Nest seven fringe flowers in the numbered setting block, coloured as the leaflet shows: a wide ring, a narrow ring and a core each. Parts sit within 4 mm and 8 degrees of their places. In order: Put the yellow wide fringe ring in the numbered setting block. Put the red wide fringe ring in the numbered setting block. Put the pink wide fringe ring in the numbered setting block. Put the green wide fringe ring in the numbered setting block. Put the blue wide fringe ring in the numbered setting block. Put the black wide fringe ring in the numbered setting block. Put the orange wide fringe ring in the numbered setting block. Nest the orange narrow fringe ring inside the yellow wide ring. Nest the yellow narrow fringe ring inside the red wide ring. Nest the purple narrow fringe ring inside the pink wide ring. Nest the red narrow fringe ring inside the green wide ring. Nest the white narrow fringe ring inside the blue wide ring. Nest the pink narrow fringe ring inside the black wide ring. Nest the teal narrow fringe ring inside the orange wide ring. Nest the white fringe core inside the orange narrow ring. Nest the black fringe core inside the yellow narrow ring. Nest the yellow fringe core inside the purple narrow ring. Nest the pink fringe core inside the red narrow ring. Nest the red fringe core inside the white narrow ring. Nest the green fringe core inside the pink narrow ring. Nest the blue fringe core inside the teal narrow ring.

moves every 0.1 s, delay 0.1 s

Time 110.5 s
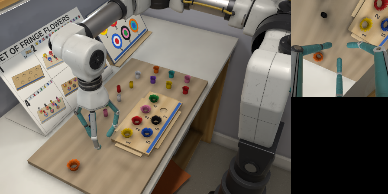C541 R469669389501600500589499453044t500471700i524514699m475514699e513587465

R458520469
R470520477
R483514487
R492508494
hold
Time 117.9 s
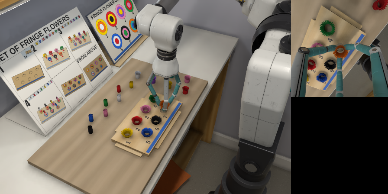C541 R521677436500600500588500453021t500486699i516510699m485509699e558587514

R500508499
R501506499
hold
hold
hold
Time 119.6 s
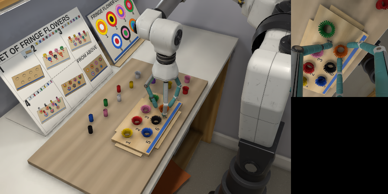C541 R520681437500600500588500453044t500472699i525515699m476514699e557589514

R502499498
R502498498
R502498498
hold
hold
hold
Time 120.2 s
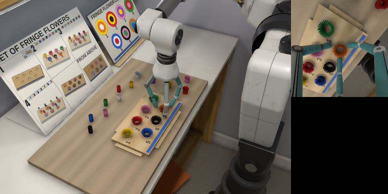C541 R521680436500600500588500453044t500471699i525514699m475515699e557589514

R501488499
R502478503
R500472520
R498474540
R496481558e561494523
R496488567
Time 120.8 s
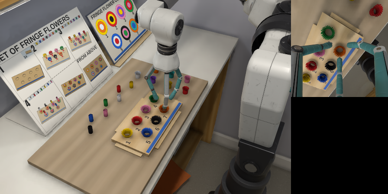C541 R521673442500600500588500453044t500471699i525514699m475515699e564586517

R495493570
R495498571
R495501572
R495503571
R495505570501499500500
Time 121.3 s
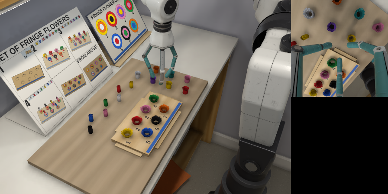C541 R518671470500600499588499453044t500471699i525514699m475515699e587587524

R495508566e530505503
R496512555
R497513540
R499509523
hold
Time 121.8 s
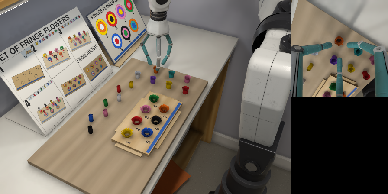C541 R516675495501600499589499454044t500471699i525514699m475515699e598590526

R500501503
hold
R500499499
hold
R500501498t500505500i496498500m504498500
R499507498
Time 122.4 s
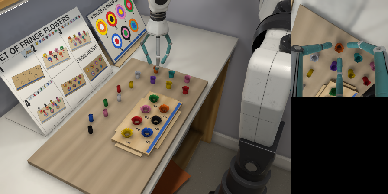C541 R516676498500600500589500454044t500471699i525514699m475515699e599590526

R499511498i497498500m504498500
R500513499t500504499i495497499m505497499
R500510499t500501500i499499500m501499500
Rt500499500
hold
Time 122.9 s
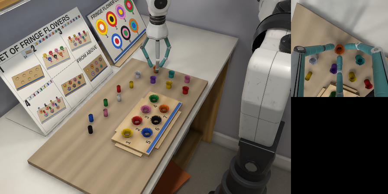C541 R516680498500600500589500454030t500478699i519511699m482511699e598592526

hold
hold
Rt500502500i498499500m501499500
Rt500504500i497498500m503498500
Rt500504500i497498500
Rt500504500i497498500m503498500
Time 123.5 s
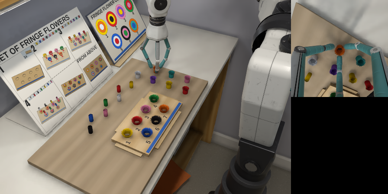C541 R515681498500600500589500454028t500479699i517510699m483510699e598592526

Rt500504500i497498500m503498500
Rt500504500i497498500m503498500
Rt500504500i497498500m503498500
Rt500504500i497498500m503498500
Rt500501500i499500500m501500500
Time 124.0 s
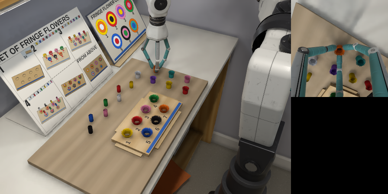C541 R515681498500600500589500454018t500485699i514508699m486508699e598592526

Rt500503499i495497498m505497498
R500498498
R499490493t500504499i494497498m506497498
R497482486
R492476471
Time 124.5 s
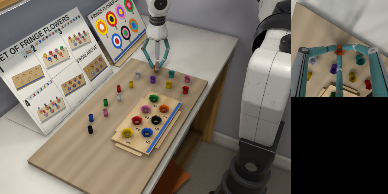C541 R515680497500600500589500454016t500486699i513507699m487507699e598592526

R488474456
R484477444e466488496
R483481437e457488493
R482485434e452487490
R482488433
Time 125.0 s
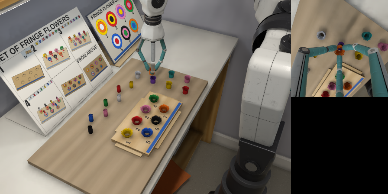C541 R510671479500600500589500454016t500486699i513507699m487508699e587588524

R481491432
R482493432
R482495432
R482496432e445496474
R481497432e445495470
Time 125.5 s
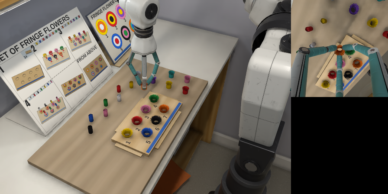C541 R503668452500600501589500454016t500486699i513507699m487508699e564584517

R481498432e446496467
R481500432e447498463
R482502432e449500460
R482504433e452502458
R483507437e457503458
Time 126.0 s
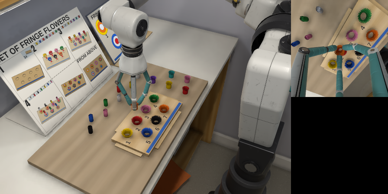C541 R495668425501600501589500454016t500486699i513507699m487508699e540582502

R486510448e465507463
R490511462
R495509477
hold
R500501496499500501500
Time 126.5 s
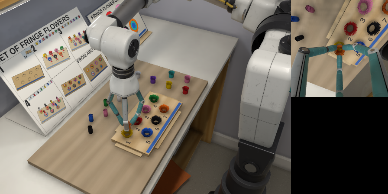C541 R490672408501600501589500454016t500486699i513507699m487508699e526584487

hold
hold
hold
R499504499
R499508499
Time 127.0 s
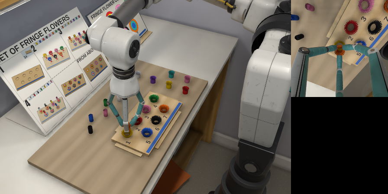C541 R490672407500600500589500454016t500486699i513507699m487508699e526584487

R499511499
R500511499
R500509499
R500507499
hold
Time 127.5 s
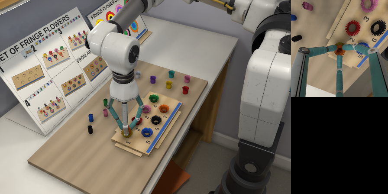C541 R490677407500600500589500454016t500486699i513507699m487508699e526587487

hold
R501500498
hold
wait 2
Rt500502499i497499499m503499499
Rt500501500i500500501m500500501
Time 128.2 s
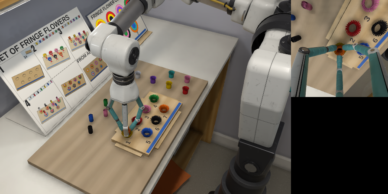C541 R490678407500600500589500454016t500486699i513507699m487508699e526587487

R500499499t500499500i501500500m499500500
Rt500498500i501501500m499501500
Rt500497500i502501499m498501499
Rt500497500i503501500m497501500
Rt500493500i505503500m495503500
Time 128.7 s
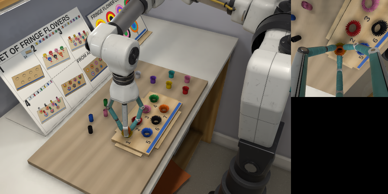C541 R490677407500600500589500454021t500484699i515509699m485509699e526587487

hold
Ri503502500
hold
R502494500
R504484503
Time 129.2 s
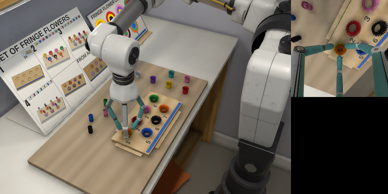C541 R490677407500600500589500454033t500477699i520512699m480512699e526587487

R510477514
R519477531
R528482547
R534487556
R537492560e558494548
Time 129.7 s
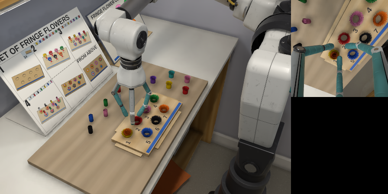C541 R496670418500600500589500454033t500477699i520512699m480512699e533583495

R538496561e562497545
R537499561
R537501561501500499500
R537503561
R538505561
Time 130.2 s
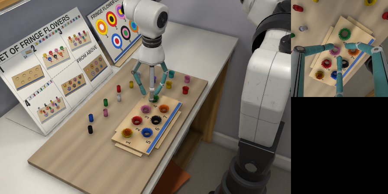C541 R510669444499600499589500454033t500477699i520512699m480512699e558583514

R537507560
R537510559e579511520
R532512552
R525514540
R517513525
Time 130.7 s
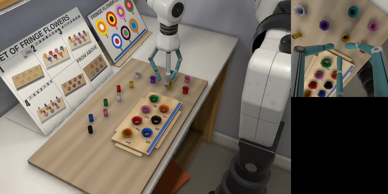C541 R525673468500600499589500454033t500477699i520512699m480512699e589587525

R508508512
R503503504
hold
hold
hold
R501505498
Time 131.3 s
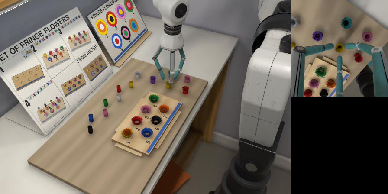C541 R528676473500600500589500454033t500477699i520512699m480512699e597589526

R501510498
R501513498
R500512498
R500508498
hold
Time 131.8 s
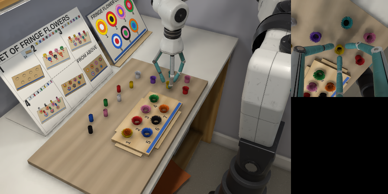C541 R528680473500600500589500454033t500477699i520512699m480512699e596591526

hold
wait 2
Rt500504500i496498500m504498500
R501499499
Rt500504500i496498500m504497500
Rt500504500i496498500m504497500
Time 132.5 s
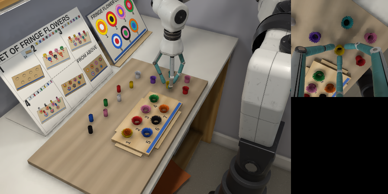C541 R528681473500600500589500454027t500480699i517510699m483510699e596591526

Rt500504500i496498500m504498500
Rt500504500i496498500m504498500
Rt500505500i496497500m504498500
Rt500502499i497498499m503498499
Rt500503499i494497498m505497498
